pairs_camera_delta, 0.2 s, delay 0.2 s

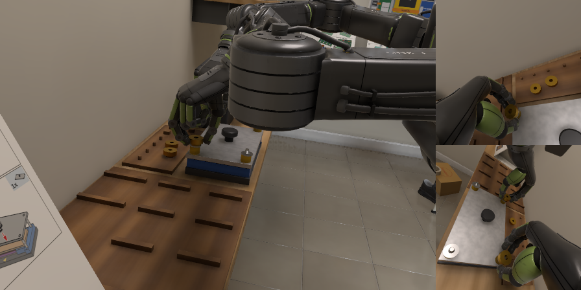R -3 -76 907, -10 93 35, -53 24 -81, 27, tips 15 22 124, 24 64 125, 6 64 125, -10 40 66, -21 39 59. L -41 -15 741, -10 93 36, 98 3 20, 23, tips 15 -26 124, 24 -63 126, 6 -64 125, -10 -40 66, -21 -39 60. Base. Camera 327, 10 -93 -35

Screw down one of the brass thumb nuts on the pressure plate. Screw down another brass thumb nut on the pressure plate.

R: position x=+0 y=+0 z=+1 rotation rx=+0.2 ry=+0.0 rz=-0.4 grip=-9 thumb thumb_x=+0 thumb_y=+5 thumb_z=+0 index index_x=-1 index_y=-2 index_z=-1 middle middle_x=+0 middle_y=-2 middle_z=-1 ring ring_x=+0 ring_y=+0 ring_z=+0 little little_x=+1 little_y=+0 little_z=-1 | L: position x=+0 y=+0 z=+0 rotation rx=-0.2 ry=+0.2 rz=+0.0 grip=-17 thumb thumb_x=+1 thumb_y=-11 thumb_z=-3 index index_x=-1 index_y=+4 index_z=-2 middle middle_x=+0 middle_y=+3 middle_z=-2 ring ring_x=+0 ring_y=+0 ring_z=-4 little little_x=+1 little_y=-1 little_z=-4 | base forward=+0 left=+0 turn_left=+0.0
